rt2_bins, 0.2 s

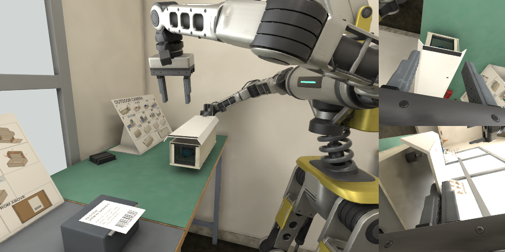R 377 -421 177, 29 96 -2, 3 1 100, 3. L 508 24 313, -10 -30 -95, 95 -31 0, 60. Base. Camera 479 604 368, -2 -97 -23, -100 2 2

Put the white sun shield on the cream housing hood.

0 129 128 125 128 126 128 255 128 128 128 128 128 128 116 128 128 128
